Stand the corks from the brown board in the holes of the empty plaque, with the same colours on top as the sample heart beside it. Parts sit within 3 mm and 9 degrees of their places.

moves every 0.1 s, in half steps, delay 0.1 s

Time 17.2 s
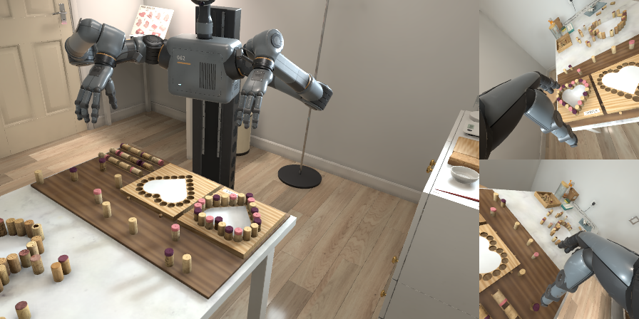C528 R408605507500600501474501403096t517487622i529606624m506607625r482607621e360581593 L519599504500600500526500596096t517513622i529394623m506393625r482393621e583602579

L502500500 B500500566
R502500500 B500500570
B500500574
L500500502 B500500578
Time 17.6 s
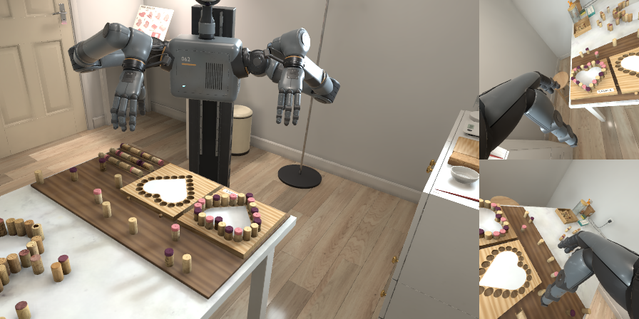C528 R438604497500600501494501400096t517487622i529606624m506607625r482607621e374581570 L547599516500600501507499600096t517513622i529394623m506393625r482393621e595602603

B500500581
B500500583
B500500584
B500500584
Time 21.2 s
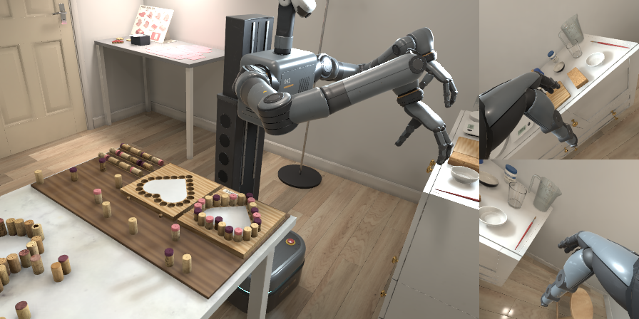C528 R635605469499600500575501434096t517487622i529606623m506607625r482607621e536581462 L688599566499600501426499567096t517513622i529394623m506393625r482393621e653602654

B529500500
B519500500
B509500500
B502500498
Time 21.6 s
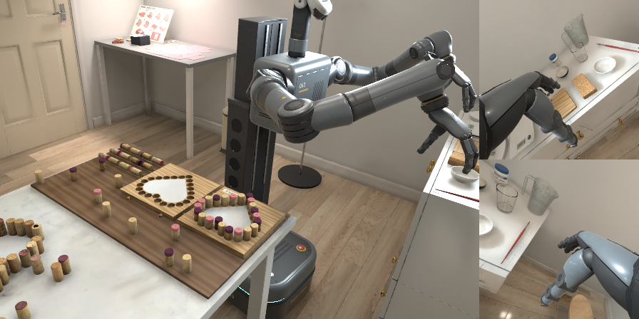C528 R644605461499600500575501434096t517487622i529606623m506607625r482607621e543581456 L696599559499600501426499567096t517513622i529394623m506393625r482393621e659602648

B499500493
B499500485
B500500477
R500502496 L499500494 B501500470
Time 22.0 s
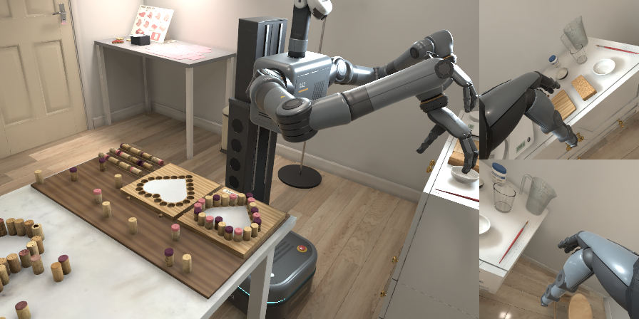C528 R640604459499600500573500432096t517487622i529606623m506607625r482607621e538581457 L695599556500600500427500569096t517513622i529394623m506393625r482393621e662602644

B500500465
B500500459
R498498500 B500500454
B500500448
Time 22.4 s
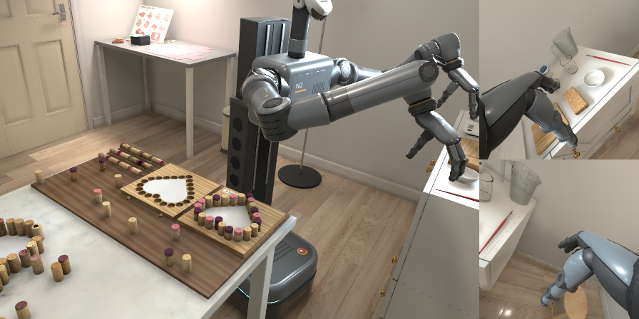C528 R625604449499600500565501424096t517487622i529606623m506607625r482607621e522581459 L691599539500600500436500577096t517513622i529394623m506393625r482393621e668602629

R498500498 L500500498 B500500443
B500500438
L498500498 B500500434
B500500429
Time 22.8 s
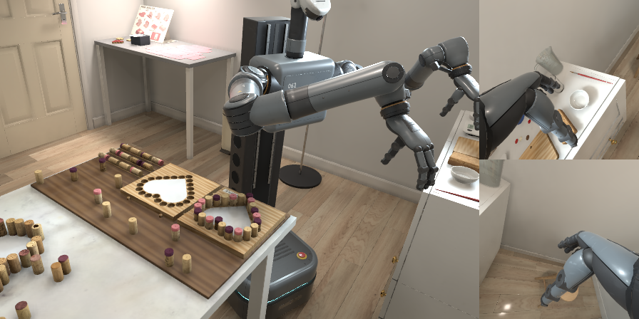C528 R600604437499600500550501414096t517487622i529606623m506607625r482607621e500581465 L681599514500600501450499587096t517513622i529394623m506393625r482393621e675602606

B500500425
R498500498 B500500423
B500500420
L498498500 B500500418
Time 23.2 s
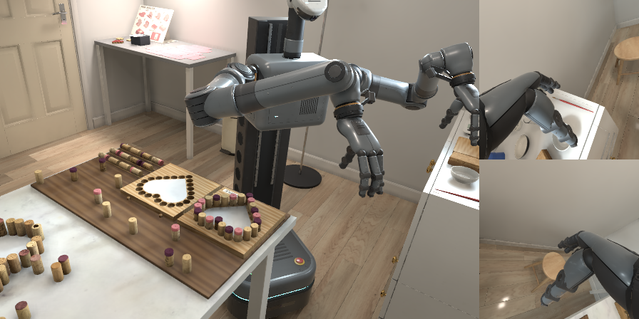C528 R566604429499600500529501404096t517487622i529606623m506607625r482607621e474581479 L661599485500600501471499596096t517513622i529394623m506393625r482393621e676602575

B500500417
B500500415
B500500415
B500500414
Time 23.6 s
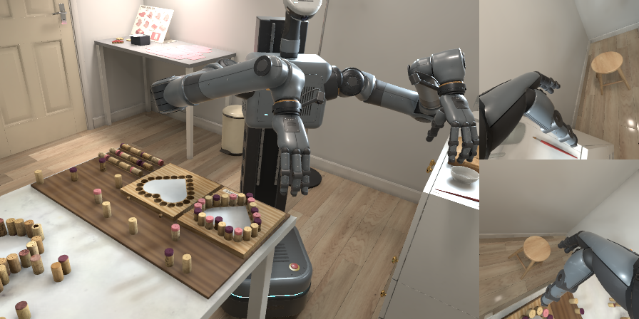C528 R526604429499600501505501400096t517487622i529606623m506607625r482607621e450581501 L633599459500600501496499600096t517513622i529394623m506393625r482393621e670601543

B500500416
B500500417
B500500419
B500500421
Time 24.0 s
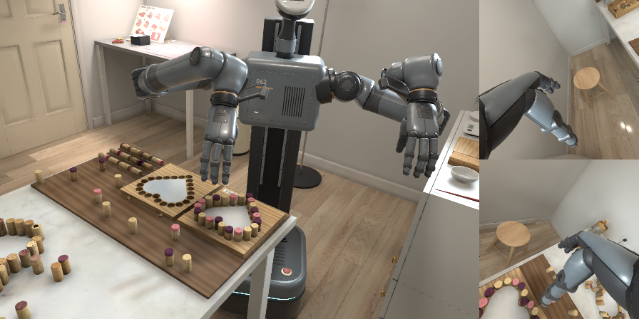C528 R488604439500600501479501402096t517487622i529606623m506607625r482607621e432581528 L599599441500600501521499598096t517513622i529394623m506393625r482393621e656601513

B500500424
B500500427
B500500432
B500500437
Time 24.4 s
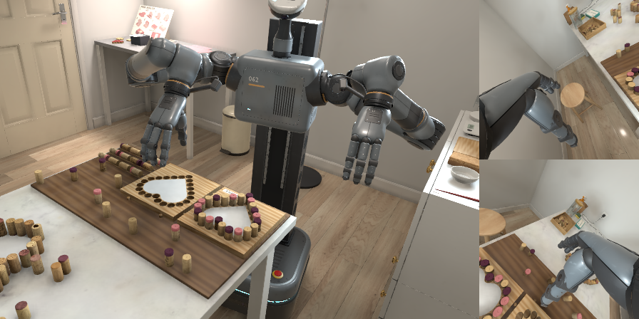C528 R457604456500600501458501409096t517487622i529606623m506607625r482607621e423581554 L565599433500600500543499590096t517513622i529394623m506393625r482393621e638601490

R502500500 L502500500 B500500441
B500500446
L502500500 B500500451
B500500457
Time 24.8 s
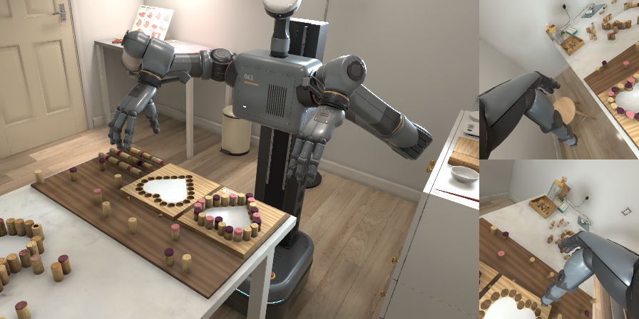C528 R436604473500600501442501418096t517487622i529606623m506607625r482607621e420581575 L539599432501600500558499581096t517513622i529394623m506393625r482393621e621601477

R502498500 B500500463
L502500502 B500500470
B500500476
R502500498 L502500500 B500500483
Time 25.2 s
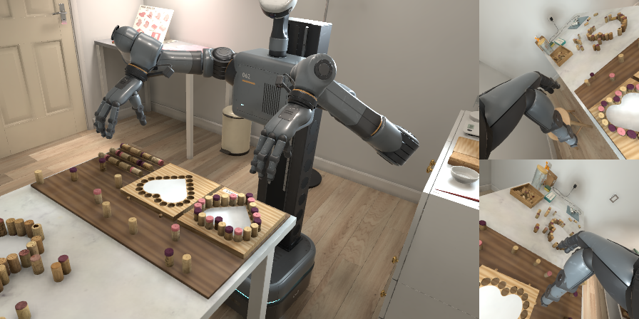C528 R425604486500600501434501425096t517487622i529606623m506607625r482607621e420581588 L523599434501600500566499575096t517513622i529394623m506393625r482393621e611602470

L504500498 B500500489
R502500498
L502500500
hold
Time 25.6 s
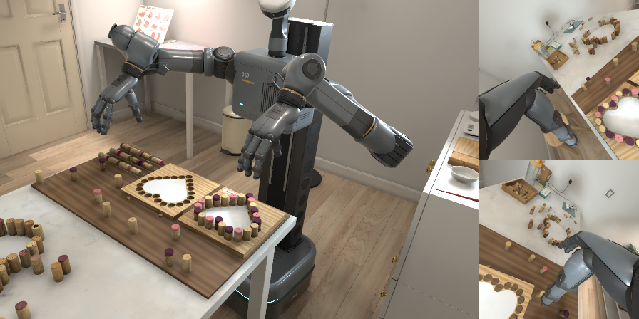C528 R423604489500600501432501427096t517487622i529606623m506607625r482607621e420581590 L519599434501600500569499573096t517513622i529394623m506393625r482393621e609602469

hold
hold
hold
hold
R500502500e500494502 L500502500e502496504
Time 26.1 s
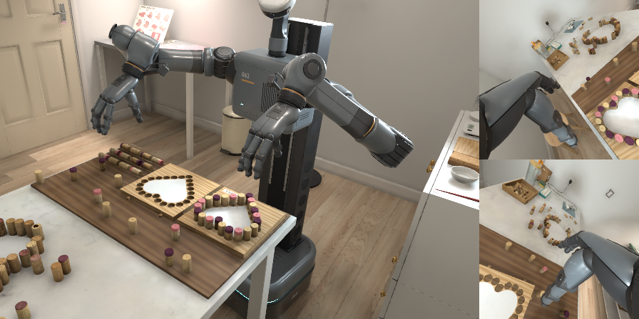C528 R423604489500600501432501427096t517487622i529606623m506607625r482607621e420581590 L520599434500600500568500573096t517513622i529394623m506393625r482393621e609602469

Re498490504 Le505492505
Re498486504 Le507488507
Re499484506 Le507486509
Re499480506 Le509484511
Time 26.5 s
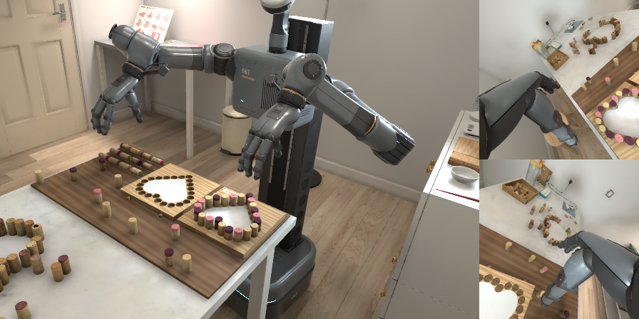C528 R423604488500600501432501427096t517487622i529606623m506607625r482607621e420578590 L520599434501600500568499573096t517513622i529394623m506393625r482393621e610599470

Re499478506 Le510482513
Re499478506 L500502500e510480513
Re499476506 Le510476513
Re499476506 Le510478513
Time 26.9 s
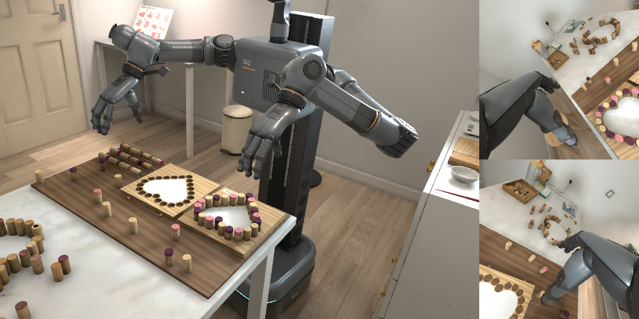C528 R423604489500600501432501427096t517487622i529606623m506607625r482607621e419573592 L520599434500600500568500573096t517513622i529394623m506393625r482393621e612595473

R500500500e501476506 Le508478513
Re500478504 L500500500e507478511
Re500482504 Le507480511
Re500484502 L500500500e505484509
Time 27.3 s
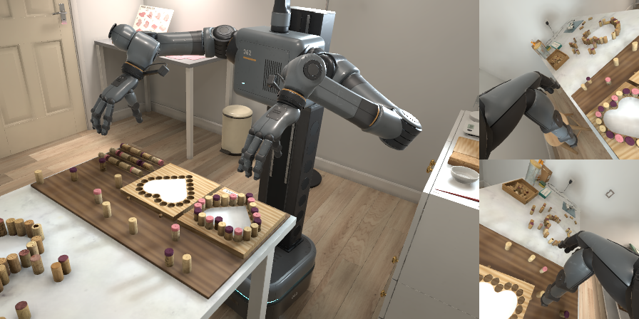C528 R423605489500600501432501427096t517487622i529606623m506607625r482607621e420568593 L520599434500600500568500573096t517513622i529394623m506393625r482393621e614590476

R500498500 Le503486506
hold
hold
hold
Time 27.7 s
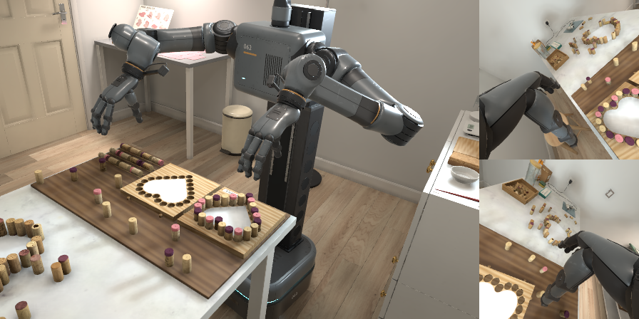C528 R423605489500600501432501427096t517487622i529606623m506607625r482607621e420567593 L519599434500600500568499573096t517513622i529394623m506393625r482393621e615589477

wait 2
R500498500m500491501r500497501
Rm500466493r502477499
Ri500499500m500445472r505443481
Rm500449457r505439456
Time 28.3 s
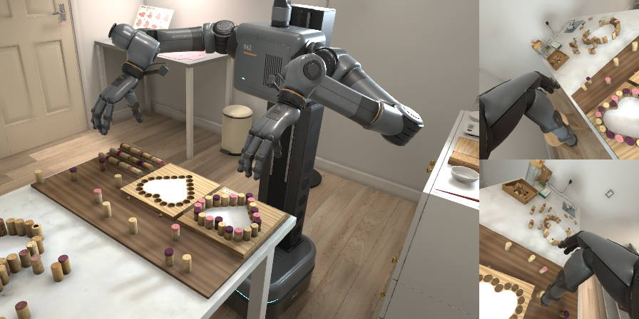C528 R423604489500600501432501427091t517487622i529606624m506585622r483592622e420567593 L519599434500600500568500573096t517513622i529394623m506393625r482393621e615589477

Rm500471462r503460450
hold
Rm500497492r500498488
Rm500499494r500500494
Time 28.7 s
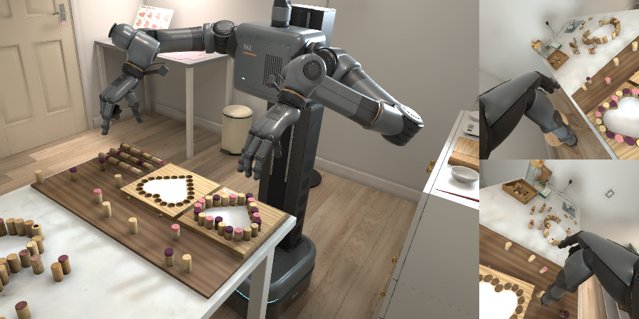C528 R423604489500600501432501427071t517487622i529605624m506544580r487540571e420567593 L519599434500600500568500573096t517513622i529394623m506393625r482393621e615589477

hold
R504502500498500498500
R512504501497502492500
R522508499494504485500e499500508
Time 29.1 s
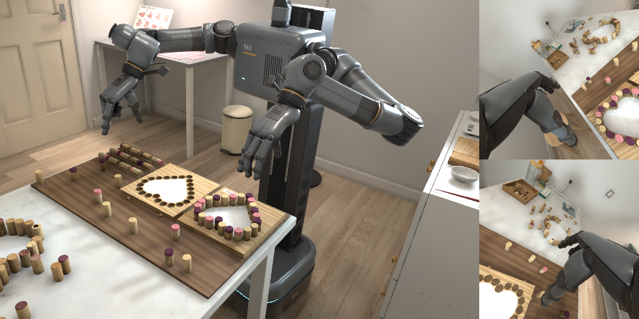C528 R424605488501600500432501427071t517487622i529605624m506543575r487540567e420567593 L519599434500600500568500573096t517513622i529394623m506393625r482393621e615589477

R534510498489506475500e499504512
R544510499488508467500e500512514
R552510500485510460500e500518518
R561506501484512452500e501520522 L500498500
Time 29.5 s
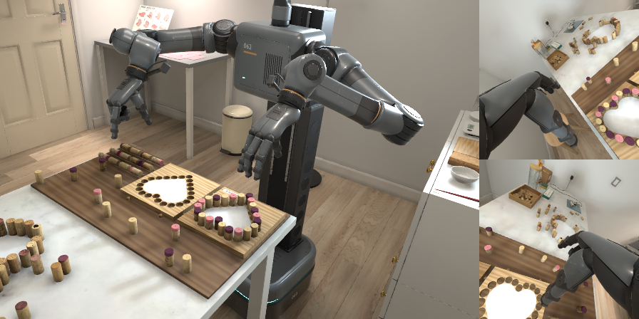C528 R433607488521597492429509430070t517487622i529605624m506543575r487540567e420569596 L520599434500600500568500573096t517513622i529394623m506393625r482393621e615588477

R569500502483516442500e501522526
R573492501482522434500e502524532
R575482503485528425500e504528532
R569470506488532419500e504526536
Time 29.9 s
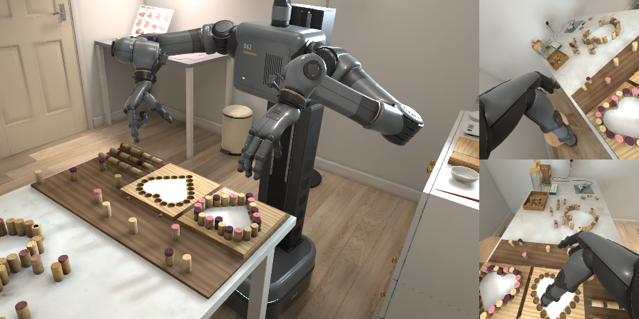C528 R449605487559576473429533438070t517487622i529605624m506543575r487540567e420575602 L519599434500600500568500573096t517513622i529394623m506393625r482393621e615588477

R561458507491536408500e507526537
R549446506494540400500e507524543
R533438508499544393500e510526547
R511436509504548387500e514530549
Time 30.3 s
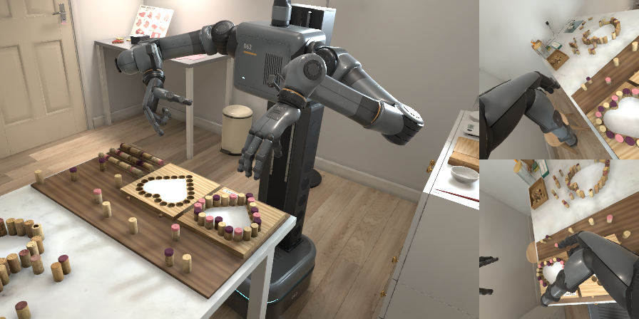C528 R463593487583521448452574454070t517487622i529605624m506543575r487540567e422580612 L519599434500600500568500573096t517513622i529394623m506393625r482393621e615588477

R487438508510550380500e516528548
R465442508513550376500e516522550
R442442503513550374500e518526546
R421430495503548375500e522540530
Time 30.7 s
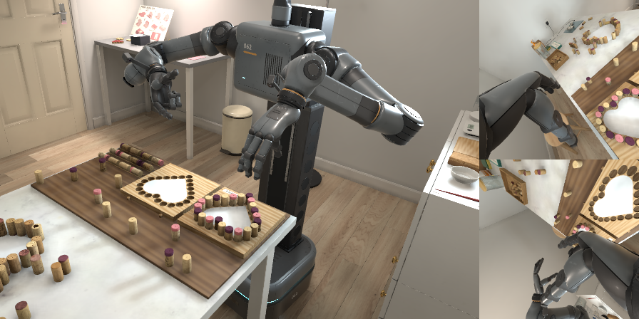C528 R457578488547463420518593468071t517487622i529605624m506543575r487540567e425585622 L519599434500600500568500573096t517513622i529394623m506393625r482393621e615588477

R398422492492546380500e526554513
R376432495488544383500e529562503
R362462507488544383500e532564500
R357502517494544382500
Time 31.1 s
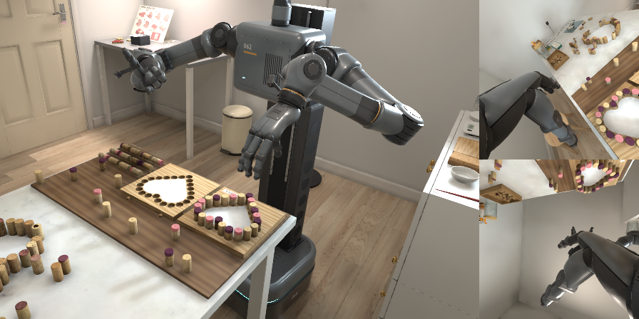C528 R431562487474449418572547448071t517487622i529605624m506543575r487540567e430596624 L520599434500600500568500573096t517513622i529394623m506393625r482393621e615588477

R362542529500540381500
R380574537504536381500e545562503
R402602542506532382500e549560504
R425622549510528384500e549552508
